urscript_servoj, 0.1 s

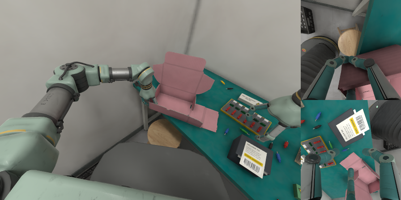R joints 114 75 -103 130 -116 113 107, 345 -350 998, 2 1 -100, -1 100 1, 66, tips 0 -41 146, 35 20 147, -36 21 147. L joints 81 24 -96 88 -124 87 36, 541 81 821, 6 -10 -99, 100 -6 7, 3, tips 0 0 144, 3 -8 146, -18 -9 143. Torso joints 342. Base. Head 9 49. Camera 101 10 1373, 64 10 -76, 15 -99 0
servoj([1.9975, 1.3108, -1.7991, 2.2774, -2.0312, 1.9785, 1.8721]) # right
rq_move(136) # right
set_thumb([0.000, -0.041, 0.146]) # right
set_index([0.035, 0.020, 0.147]) # right
set_middle([-0.036, 0.021, 0.147]) # right
servoj([1.4124, 0.4257, -1.6736, 1.5347, -2.1669, 1.5180, 0.6224]) # left
rq_move(249) # left
set_thumb([0.000, 0.000, 0.144]) # left
set_index([0.003, -0.008, 0.146]) # left
set_middle([-0.018, -0.009, 0.143]) # left
set_torso([0.342])
set_base([0.000, 0.000, 0.0000])
set_head([0.1514, 0.8615])

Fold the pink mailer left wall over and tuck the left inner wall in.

servoj([2.0046, 1.3303, -1.8072, 2.2632, -2.0461, 2.0178, 1.8763]) # right
set_middle([-0.036, 0.020, 0.147]) # right
servoj([1.4272, 0.3945, -1.7046, 1.5153, -2.1779, 1.5074, 0.5406]) # left
rq_move(217) # left
set_thumb([0.000, -0.022, 0.128]) # left
set_index([-0.026, 0.015, 0.116]) # left
set_middle([0.005, 0.003, 0.128]) # left
